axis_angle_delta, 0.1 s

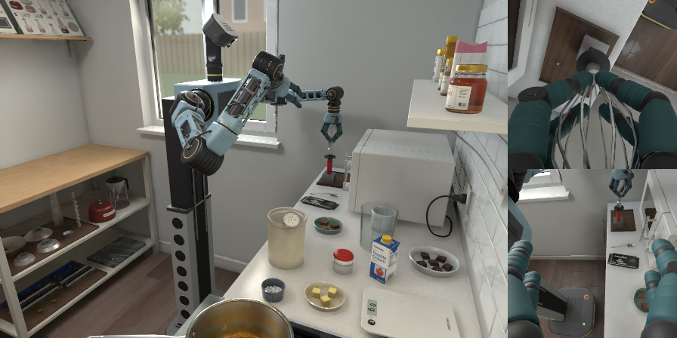R 364 -106 501, -11 87 -48, 99 6 -12, 112, tips 19 -66 131, 19 66 131, -19 66 131, -19 -66 131. L 443 447 232, 0 0 -100, -93 -36 0, 1, tips 20 10 129, 19 -7 130, -19 -11 129, -19 15 129. Base. Camera 738 -1212 650, -37 87 -33, 92 39 -1

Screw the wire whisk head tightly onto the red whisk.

right position: 0.0 0.0 0.0; rotation: 0.52 -0.86 -0.01 0.1
left position: -0.1 0.0 0.0; rotation: 0.00 0.02 -1.00 26.5; gripper: 0.0; thumb: -0.1 -1.5 -0.8; index: 0.0 2.5 -1.7; middle: 0.0 2.2 -1.3; ring: 0.0 -2.4 -1.2
base: 0.0 0.0 0.0
